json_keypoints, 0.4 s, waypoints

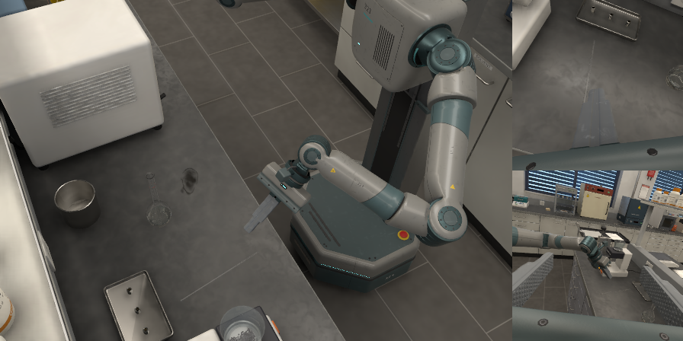R 404 -167 1395, 31 94 -15, 95 -30 7, 128. L 701 311 1043, 66 2 -75, 36 -88 30, 0. Camera 1041 964 2195, -30 -55 -78, -89 46 1
{"right": {"points": [366.8, -279.5, 1412.6, 333.8, -144.3, 1390.0, 474.4, -189.2, 1400.2]}, "left": {"points": [621.5, 308.4, 1133.0, 704.8, 302.3, 1046.3, 697.6, 320.0, 1040.4]}}

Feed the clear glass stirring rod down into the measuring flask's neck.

{"right": {"points": [366.7, -279.1, 1412.7, 333.6, -144.0, 1390.0, 474.3, -188.9, 1400.4]}, "left": {"points": [620.4, 309.6, 1122.9, 710.1, 285.6, 1041.3, 689.6, 339.6, 1024.9]}}
